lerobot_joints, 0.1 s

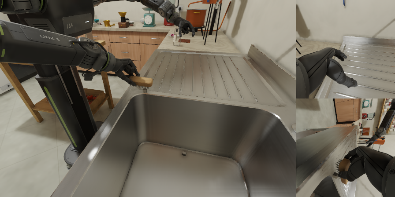R joints 86 67 -122 136 6 -24 9, 413 -134 939, 69 4 -72, -5 100 0, 28, tips 11 17 104, 19 57 105, 1 58 104, -9 36 47, -18 35 43. L joints 105 73 -122 103 56 -25 98, 589 331 1023, 32 -56 -77, -87 -50 0, 71, tips 13 2 104, 20 -81 105, 6 -80 106, -8 -34 55, -18 -33 50. Torso joints 767. Camera 592 -592 1203, -21 78 -58, 97 25 -2
{"right_j1.pos": 86.1, "right_j2.pos": 67.4, "right_j3.pos": -122.4, "right_j4.pos": 135.8, "right_j5.pos": 6.3, "right_j6.pos": -24.3, "right_j7.pos": 9.2, "right_grip.pos": 35, "right_thumb_x.pos": 10.9, "right_thumb_y.pos": 16.7, "right_thumb_z.pos": 104.2, "right_index_x.pos": 18.5, "right_index_y.pos": 56.8, "right_index_z.pos": 105.0, "right_middle_x.pos": 1.4, "right_middle_y.pos": 57.8, "right_middle_z.pos": 104.4, "right_ring_x.pos": -8.8, "right_ring_y.pos": 35.7, "right_ring_z.pos": 46.9, "right_little_x.pos": -18.3, "right_little_y.pos": 35.3, "right_little_z.pos": 42.6, "left_j1.pos": 105.1, "left_j2.pos": 72.6, "left_j3.pos": -122.0, "left_j4.pos": 102.7, "left_j5.pos": 55.6, "left_j6.pos": -25.3, "left_j7.pos": 97.8, "left_grip.pos": 87, "left_thumb_x.pos": 13.0, "left_thumb_y.pos": 2.4, "left_thumb_z.pos": 104.4, "left_index_x.pos": 20.1, "left_index_y.pos": -81.0, "left_index_z.pos": 105.3, "left_middle_x.pos": 5.8, "left_middle_y.pos": -80.5, "left_middle_z.pos": 105.6, "left_ring_x.pos": -8.4, "left_ring_y.pos": -34.3, "left_ring_z.pos": 55.3, "left_little_x.pos": -18.1, "left_little_y.pos": -33.2, "left_little_z.pos": 50.0, "t1.pos": 767.0}

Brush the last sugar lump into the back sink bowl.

{"right_j1.pos": 90.0, "right_j2.pos": 72.2, "right_j3.pos": -126.4, "right_j4.pos": 134.9, "right_j5.pos": 9.5, "right_j6.pos": -19.0, "right_j7.pos": 4.4, "right_grip.pos": 16, "right_thumb_x.pos": 16.4, "right_thumb_y.pos": 60.9, "right_thumb_z.pos": 82.4, "right_index_x.pos": 16.9, "right_index_y.pos": 33.8, "right_index_z.pos": 95.3, "right_middle_x.pos": 4.1, "right_middle_y.pos": 36.2, "right_middle_z.pos": 94.5, "right_ring_x.pos": -9.0, "right_ring_y.pos": 36.0, "right_ring_z.pos": 46.6, "right_little_x.pos": -17.8, "right_little_y.pos": 34.5, "right_little_z.pos": 43.3, "left_j1.pos": 105.1, "left_j2.pos": 72.6, "left_j3.pos": -122.0, "left_j4.pos": 102.6, "left_j5.pos": 55.6, "left_j6.pos": -25.3, "left_j7.pos": 97.8, "left_grip.pos": 88, "left_thumb_x.pos": 13.1, "left_thumb_y.pos": 2.3, "left_thumb_z.pos": 104.4, "left_index_x.pos": 20.1, "left_index_y.pos": -81.1, "left_index_z.pos": 105.3, "left_middle_x.pos": 5.8, "left_middle_y.pos": -80.6, "left_middle_z.pos": 105.7, "left_ring_x.pos": -8.4, "left_ring_y.pos": -34.3, "left_ring_z.pos": 55.3, "left_little_x.pos": -17.9, "left_little_y.pos": -33.2, "left_little_z.pos": 50.1, "t1.pos": 766.9}
